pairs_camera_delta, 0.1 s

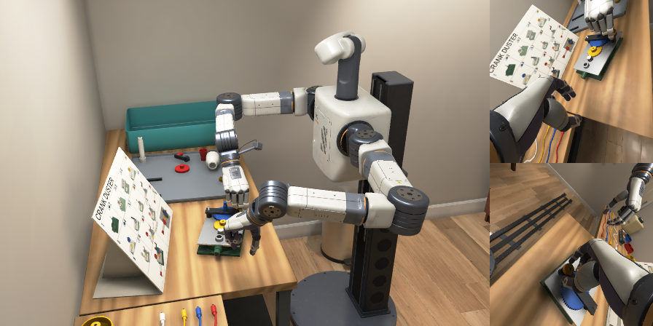R -11 144 1570, 2 89 45, 28 43 -86, 18, tips 15 24 124, 15 70 125, 6 43 74, -10 40 66, -22 39 59. L -1 226 1304, 2 89 46, 78 27 -57, 40, tips 15 -20 124, 23 -75 125, 6 -75 125, -10 -41 65, -22 -39 59. Base. Camera 926, -2 -89 -45

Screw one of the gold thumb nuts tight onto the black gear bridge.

R: position x=+1 y=+1 z=+0 rotation rx=-0.5 ry=-20.3 rz=-10.3 grip=-1 thumb thumb_x=+0 thumb_y=+0 thumb_z=+0 index index_x=+0 index_y=-1 index_z=+0 middle middle_x=+0 middle_y=+0 middle_z=+0 ring ring_x=+0 ring_y=+0 ring_z=+0 little little_x=+0 little_y=+0 little_z=+0 | L: position x=+0 y=+0 z=+0 grip=+1 thumb thumb_x=+0 thumb_y=+0 thumb_z=+0 index index_x=+0 index_y=+0 index_z=+0 middle middle_x=+0 middle_y=+0 middle_z=+0 ring ring_x=+0 ring_y=+0 ring_z=+0 little little_x=+0 little_y=+0 little_z=-1 | base forward=+0 left=+0 turn_left=+0.0
